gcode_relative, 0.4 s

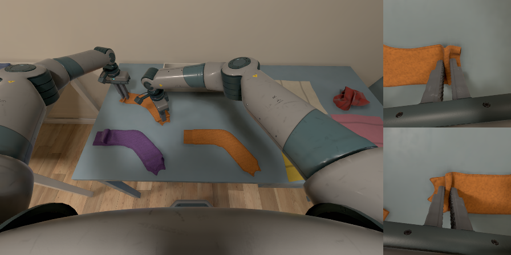R 605 154 834, 0 0 -100, 87 50 0, 12. L 756 389 834, 1 0 -100, 7 100 0, 13. Base. Head 0 58. Camera 124 2 1509, 53 0 -85, 0 -100 0

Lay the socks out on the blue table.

T1 G91 G1 X4.6 Y2.5 Z0.0 A0.0 B0.0 C0.0 S2.6
T2 G91 G1 X-0.4 Y-4.8 Z-1.0 A0.0 B-0.1 C0.1 S7.7
